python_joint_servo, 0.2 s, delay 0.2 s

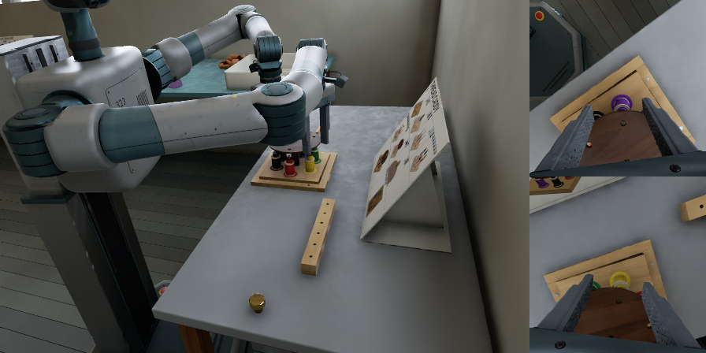R joints 89 -9 -84 77 -93 96 124, 551 191 112, 1 0 -100, -62 -78 0, 71. L joints 110 61 -108 137 -83 83 -144, 420 290 112, -1 0 -100, 61 79 -1, 71. Torso joints 626. Base. Camera 579 -788 583, -16 85 -50, 99 13 -10
right.servo_j([1.558, -0.151, -1.462, 1.352, -1.620, 1.676, 2.170])
right.gripper.move(0.071)
left.servo_j([1.913, 1.068, -1.878, 2.388, -1.457, 1.452, -2.516])
left.gripper.move(0.071)
torso.move(0.626)
base.move(0.000, 0.000, 0.000)

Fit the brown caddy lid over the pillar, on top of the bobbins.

right.servo_j([1.544, -0.148, -1.467, 1.358, -1.619, 1.669, 2.172])
right.gripper.move(0.070)
left.servo_j([1.895, 1.070, -1.883, 2.394, -1.488, 1.437, -2.518])
left.gripper.move(0.070)
base.move(0.000, 0.000, -0.001)
